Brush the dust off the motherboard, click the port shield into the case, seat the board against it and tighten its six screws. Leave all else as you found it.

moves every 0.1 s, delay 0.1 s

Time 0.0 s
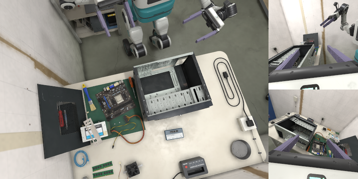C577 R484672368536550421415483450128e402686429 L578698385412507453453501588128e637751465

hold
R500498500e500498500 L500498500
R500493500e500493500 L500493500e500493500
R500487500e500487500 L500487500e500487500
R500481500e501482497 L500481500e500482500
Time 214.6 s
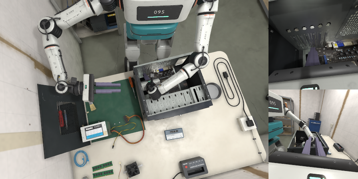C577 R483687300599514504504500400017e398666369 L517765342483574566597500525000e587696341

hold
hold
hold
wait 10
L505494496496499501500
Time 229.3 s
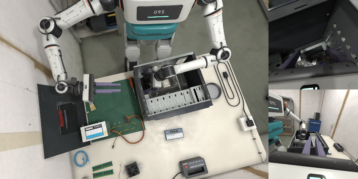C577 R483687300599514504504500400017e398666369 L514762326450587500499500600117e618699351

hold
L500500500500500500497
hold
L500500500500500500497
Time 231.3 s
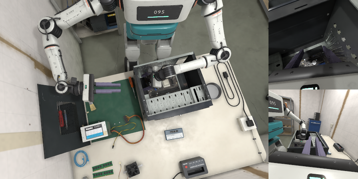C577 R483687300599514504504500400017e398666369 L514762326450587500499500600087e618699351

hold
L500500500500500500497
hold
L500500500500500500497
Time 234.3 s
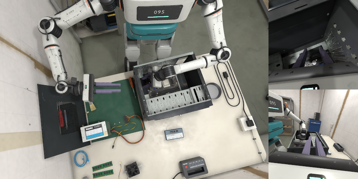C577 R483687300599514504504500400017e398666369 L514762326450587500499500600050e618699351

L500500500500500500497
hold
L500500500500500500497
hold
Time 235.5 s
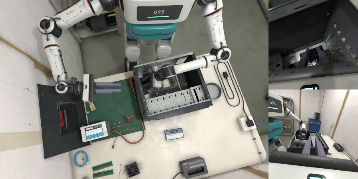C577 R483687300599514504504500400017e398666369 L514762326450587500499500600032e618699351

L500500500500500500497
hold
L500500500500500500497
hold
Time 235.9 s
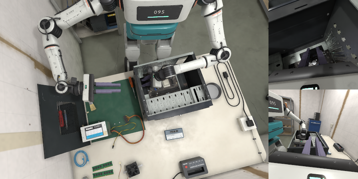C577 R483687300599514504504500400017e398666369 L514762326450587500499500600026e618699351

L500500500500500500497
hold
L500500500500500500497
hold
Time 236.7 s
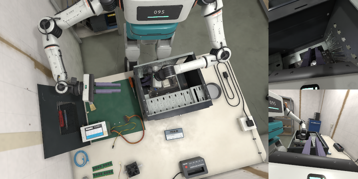C577 R483687300599514504504500400017e398666369 L514762326450587500499500600014e618699351

hold
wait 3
L501500498500500507540
L502500495501500512540
L503500496501500513540
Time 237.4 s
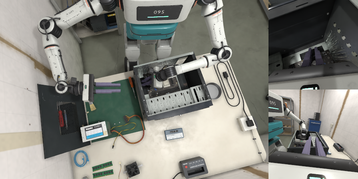C577 R483687300599514504504500400017e398666369 L514762326443582500499499600018e622701354

L501500499500501512540
L500501501500501511540
L500501501501501510540
L501502501501500508540
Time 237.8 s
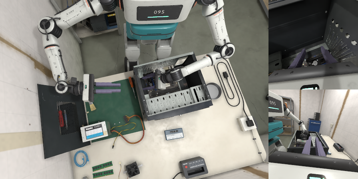C577 R483687300599514504504500400017e398666369 L514763325429570502501498600102e627703360

L501503502500500507537
L501505502
L502506502
L503509505
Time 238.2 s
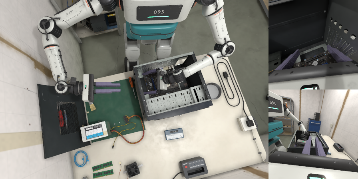C577 R482687300599514504504500400017e398666369 L514763325425567501501500600128e628704363

L503510507
hold
L503511509
hold
R502500499 L501500500500500500500
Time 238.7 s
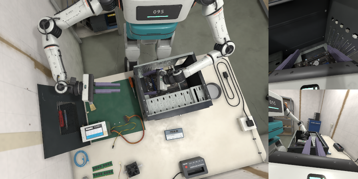C577 R482687300599514504504500400017e398666369 L514763324425566500501501600128e628704363

hold
L502501501501500500500
hold
hold
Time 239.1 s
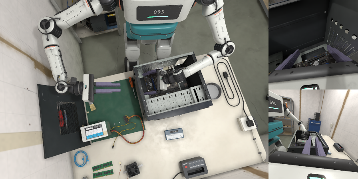C577 R482687300599514504504500400017e398666369 L514762324425566500501501600128e628705363

L500497499500500500500
L500494499
L499491499
L499494500
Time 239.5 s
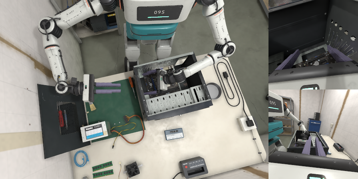C577 R483687300599514504504500400017e398666369 L514760324425566500501501600128e629704362

hold
hold
hold
hold
L500500500e501495496
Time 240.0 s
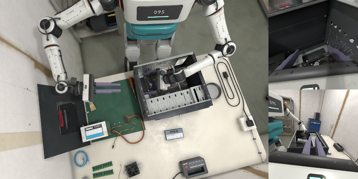C577 R482687300599514504504500400017e398666369 L514759324425566500501501600128e629703362

Le503486489
L500500500e504479484
Le502477483
Le501477484
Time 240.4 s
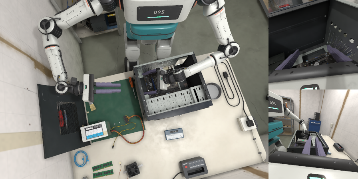C577 R483687300599514504504500400017e398666369 L514759324425566500501501600128e630696356

Le499477484
Le498477485
Le496477485
Le496481488
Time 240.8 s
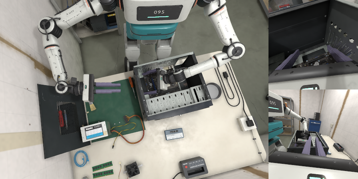C577 R482687300599514504504500400017e398666369 L514759324425566500501501600128e629685349

hold
hold
hold
L501505502501500499500
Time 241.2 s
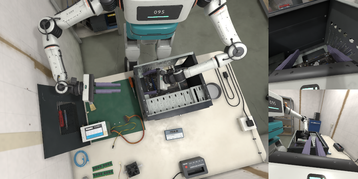C577 R482687300599514504504500400017e398666369 L514759324425566500501501600128e629683348

L502510504503500499500
L502510505
L502509504
L502508503
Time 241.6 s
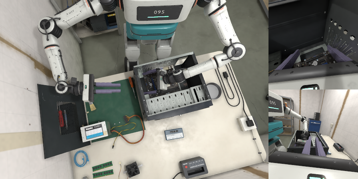C577 R483687300599514504504500400017e398666369 L515763326425567502501498600128e628685349

L502507502
L501505502
L501503501
hold
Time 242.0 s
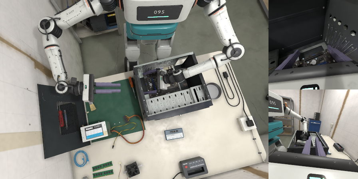C577 R483687300599514504504500400017e398666369 L515766327426567501501499600128e628687349

L501501500
hold
L500500500
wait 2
L501500500
L502500500
L502500501501501499500
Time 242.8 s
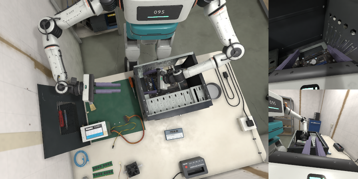C577 R482687300599514504504500400017e398666369 L516766327426567501501499600128e629687350

L502500501
L501500500500502498500
L501500499499503497500
L501500499499504497500
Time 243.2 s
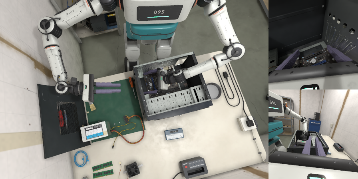C577 R483687300599514504504500400017e398666369 L516766327427568504503498600128e628686348

L501501500500504497500
L501501500500503497500
L500500499499503498500
L500500499499503497500
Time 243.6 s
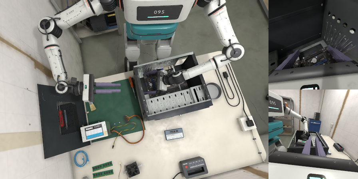C577 R482687300599514504504500400017e398666369 L517766326431572507509499600128e626685347

L501500500499504497500
L501500500499504496500
L501500499499504495500
L500500499499504495500
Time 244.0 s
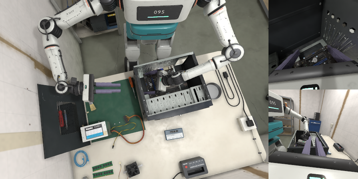C577 R483687300599514504504500400017e398666369 L517766326435575510514499599128e624682344

L501500500499504495500
L501500500499504495500
L501501500499504496500
L500500500499504496500
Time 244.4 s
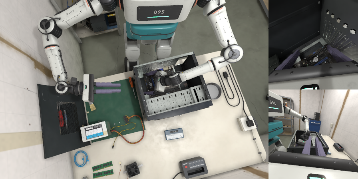C577 R482687300599514504504500400017e398666369 L517766326441580512520500598128e620680342

L500500499499504496500
L501501498499504496500
L501500498499503496500
L501500499499503496500
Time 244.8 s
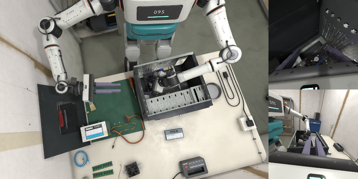C577 R482687300599514504504500400017e398666369 L518766326447584515526500597128e617678339

L500500499498503496500
L500501499499503496500
L501500498499503497500
L501500499499502498500
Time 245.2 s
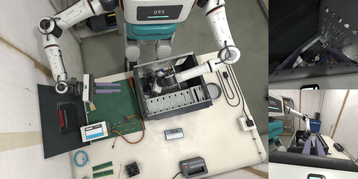C577 R482687300599514504504500400017e398666369 L518766325453587515530500595128e614676338

hold
hold
hold
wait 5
L501489500
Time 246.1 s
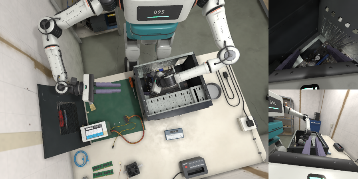C577 R482687300599514504504500400017e398666369 L518766325454587515531500595128e614676337

L503479500500501500500
L503478501500503499500e503482497
L503483502499505498497e498485496
L504490502498509497500
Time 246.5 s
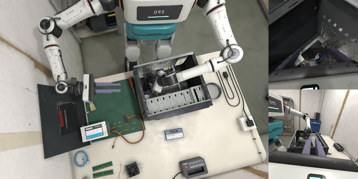C577 R483687300599514504504500400017e398666369 L519759325455588516534500594128e615670337

L505497503498512496500
L505499503497513495500
L505499504497513495500
L505499503497513495497
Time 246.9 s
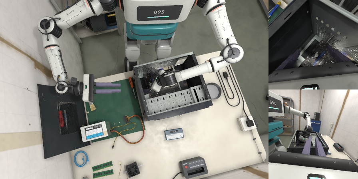C577 R483687300599514504504500400017e398666369 L521757327464591520550501586125e612668335

L505499503497513495500
L505500503497514496497
L504500503497514496500
L504501503497514496497
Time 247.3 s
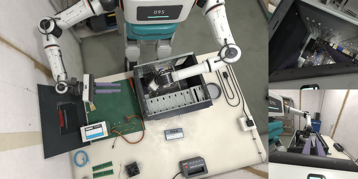C577 R483687300599514504504500400017e398666369 L524756328476594522569501572119e607666333

L503502504496515496500
L503504504496516497497
L502505504496517497500
L502505504496517498497
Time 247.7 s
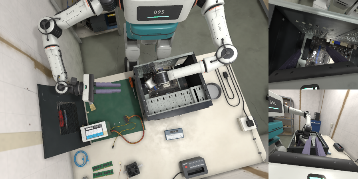C577 R483687300599514504504500400017e398666369 L525758330486597521585501553113e602665332

L501505504496517498500
L501505504496517498497
L501505504496516498500
L501504502497511498497
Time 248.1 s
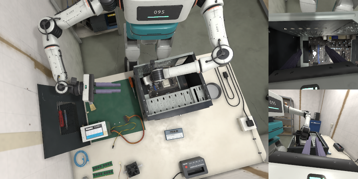C577 R482687300599514504504500400017e398666369 L525760332493598518595501532107e598665331

L500502501499505499500
L500500500500502500497
hold
L500500500500500500497
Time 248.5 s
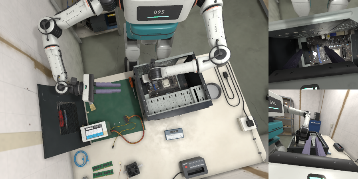C577 R482687300599514504504500400017e398666369 L525761332496598517597500525101e597665331

hold
L500500500500499500497
hold
L500500500500500500497
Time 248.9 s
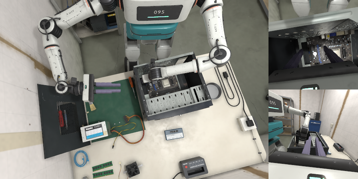C577 R482687300599514504504500400017e398666369 L525761332496598517597500525095e597665331

hold
L500500500500500500497
hold
L500500500500500500497
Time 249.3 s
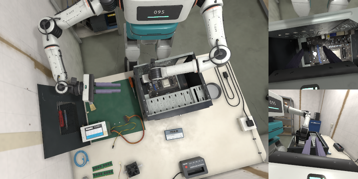C577 R482687300599514504504500400017e398666369 L525761332496598517597500525089e597665331

hold
L500500500500500500497
hold
L500500500500500500497
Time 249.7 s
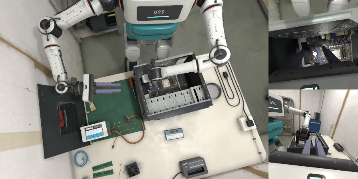C577 R482687300599514504504500400017e398666369 L525761332496598517597500525083e597665331

hold
L500500500500500500497
hold
L500500500500500500497
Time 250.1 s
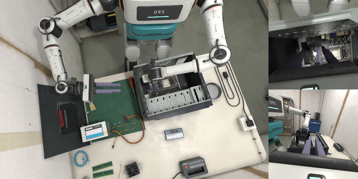C577 R482687300599514504504500400017e398666369 L525761332496598517597500525077e597665331

hold
L500500500500500500497
hold
L500500500500500500497
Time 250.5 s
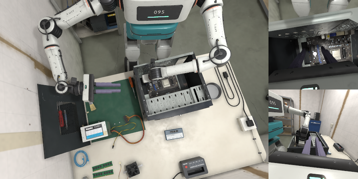C577 R482687300599514504504500400017e398666369 L525761332496598517597500525071e597665331

hold
L500500500500500500460
L500500500500500500460
L500500500500500500460
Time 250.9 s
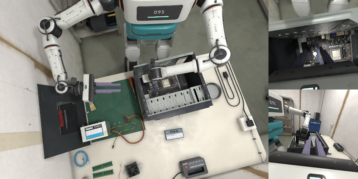C577 R482687300599514504504500400017e398666369 L525761332496598517597500525035e597665331

L500500500500500500472
hold
hold
L497505518
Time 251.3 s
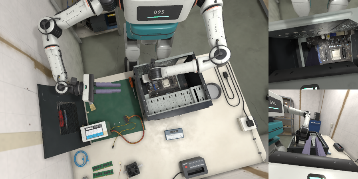C577 R482687300599514504504500400017e398666369 L525761332496598517597500525000e597665331

L493510535499500500500e491500499
L494511531e490501499
L496508517e495504500
L498507508
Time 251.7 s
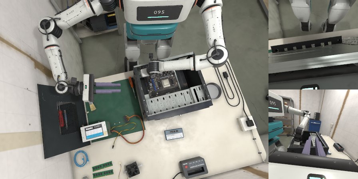C577 R482687300599514504504500400017e398666369 L523764343496599516597500525000e594666331

L499506504
L500505502
L500503500
L500502500
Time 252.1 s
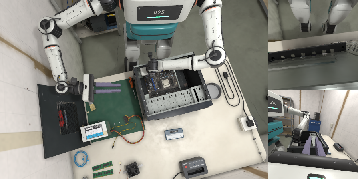C577 R482687300599514504504500400017e398666369 L523767345496599516597500525000e593667331

L500502500
L500502500
hold
hold
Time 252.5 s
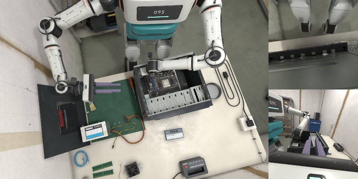C577 R482687300599514504504500400017e398666369 L523767345496599516597500525000e593667331

L502501499
L503501498
L504501498
L504501498
